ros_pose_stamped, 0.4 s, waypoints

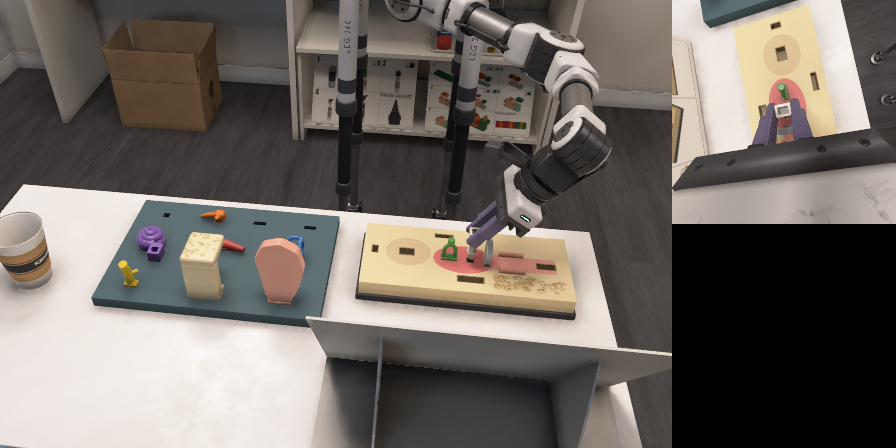R 831 139 100, 0 -56 -83, -100 0 0, 19. Base. Camera 1654 15 813, -75 -10 -65, -13 99 0
pose: {position: {x: 0.8307, y: 0.1385, z: 0.0997}, orientation: {x: 0.675, y: -0.678, z: 0.207, w: 0.206}}
gripper: {position: 0.0193}
base: {forward: 0.0000, left: 0.0000, turn_left: 0.000}

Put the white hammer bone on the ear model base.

pose: {position: {x: 0.8308, y: 0.1394, z: 0.0895}, orientation: {x: 0.674, y: -0.677, z: 0.209, w: 0.209}}
gripper: {position: 0.0000}
